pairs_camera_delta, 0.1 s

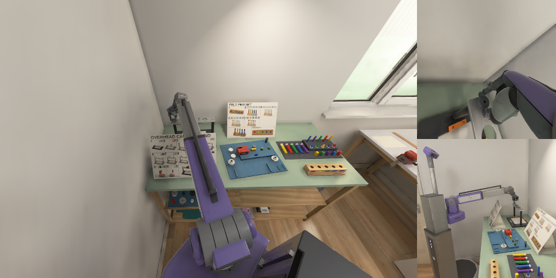R -265 -150 1058, 0 73 69, -76 -45 48, 0, tips 2 32 122, 28 59 122, 7 35 81, -8 30 73, -18 31 64. Base. Head -49 44. Camera 1667, 0 -72 -69

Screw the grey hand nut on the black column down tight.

position x=+0 y=+0 z=+0 rotation rx=+0.1 ry=-0.1 rz=-0.1 thumb thumb_x=+14 thumb_y=+10 thumb_z=-4 index index_x=-7 index_y=-11 index_z=-4 middle middle_x=+0 middle_y=+0 middle_z=+0 ring ring_x=+0 ring_y=+0 ring_z=+0 little little_x=+0 little_y=+0 little_z=+0 | base forward=+0 left=+0 turn_left=+0.0
